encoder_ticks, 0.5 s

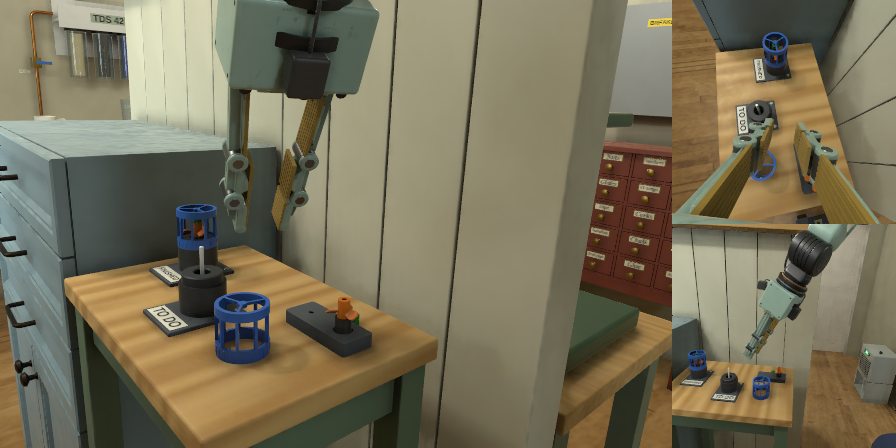R joints -20 39 102 -49 22 80, 911 218 147, 46 -13 -88, -30 -96 -1, 36. Torso joints 166. Camera 434 516 276, 74 -63 -25, -64 -77 4
1823,2497,3213,1493,2294,2963,36,166

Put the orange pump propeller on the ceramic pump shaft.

1848,2465,3365,1208,2211,3216,36,166
